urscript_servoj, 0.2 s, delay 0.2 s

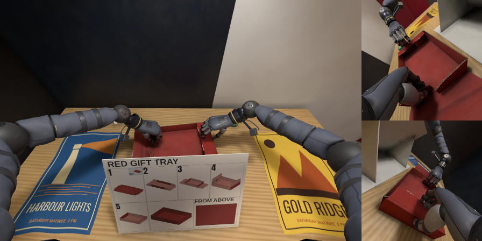R joints 58 43 -76 75 124 -61 -85, 524 -141 865, -2 27 -96, -10 96 27, 42, tips 15 19 124, 21 80 125, 4 73 124, -12 75 122, -27 77 110. L joints 72 42 -100 85 110 -41 -56, 522 131 833, 1 0 -100, -12 99 0, 0, tips 16 -40 123, 21 -53 126, 5 -52 125, -14 -59 123, -27 -59 110. Torso joints 732. Base. Head 0 49. Camera 127 0 1441, 66 0 -75, 0 -100 0
servoj([1.0206, 0.7447, -1.3279, 1.3099, 2.1684, -1.0650, -1.4888]) # right
rq_move(143) # right
set_thumb([0.015, 0.019, 0.124]) # right
set_index([0.021, 0.080, 0.125]) # right
set_middle([0.004, 0.073, 0.124]) # right
set_ring([-0.012, 0.075, 0.122]) # right
set_little([-0.027, 0.077, 0.110]) # right
servoj([1.2640, 0.7329, -1.7499, 1.4886, 1.9286, -0.7080, -0.9835]) # left
rq_move(255) # left
set_thumb([0.016, -0.040, 0.123]) # left
set_index([0.021, -0.053, 0.126]) # left
set_middle([0.005, -0.052, 0.125]) # left
set_ring([-0.014, -0.059, 0.123]) # left
set_little([-0.027, -0.059, 0.110]) # left
set_torso([0.732])
set_base([0.000, 0.000, 0.0000])
set_head([-0.0011, 0.8521])

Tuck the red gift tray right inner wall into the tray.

servoj([0.9987, 0.7219, -1.3284, 1.2719, 2.1602, -1.0614, -1.5140]) # right
rq_move(145) # right
set_index([0.021, 0.075, 0.125]) # right
set_middle([0.004, 0.076, 0.126]) # right
set_little([-0.027, 0.076, 0.110]) # right
servoj([1.2584, 0.7266, -1.7473, 1.4737, 1.9365, -0.7147, -0.9936]) # left
rq_move(254) # left
set_thumb([0.017, -0.058, 0.115]) # left
set_index([0.020, -0.041, 0.121]) # left
set_middle([0.005, -0.047, 0.123]) # left
set_ring([-0.014, -0.060, 0.123]) # left
set_little([-0.027, -0.058, 0.110]) # left
set_head([-0.0011, 0.8550])
